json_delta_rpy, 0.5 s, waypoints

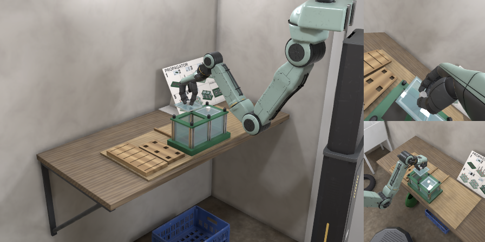R 647 -130 1100, 2 -1 -100, 98 -20 2, 13, tips 20 39 149, 30 70 150, 8 71 150, -14 51 67. Base. Camera -345 1640 1913, 46 -79 -41, -86 -50 0

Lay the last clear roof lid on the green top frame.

{"arm": {"position": {"x": -24.5, "y": 16.2, "z": -40.8}, "rotation": {"roll": 0.4, "pitch": 0.6, "yaw": 1.5}, "grip": 0.00, "thumb": {"thumb_x": 0.8, "thumb_y": 11.7, "thumb_z": -3.1}, "index": {"index_x": -1.0, "index_y": -5.9, "index_z": -1.9}, "middle": {"middle_x": -0.2, "middle_y": -6.5, "middle_z": -2.9}, "ring": {"ring_x": 0.0, "ring_y": -0.2, "ring_z": -0.3}}}
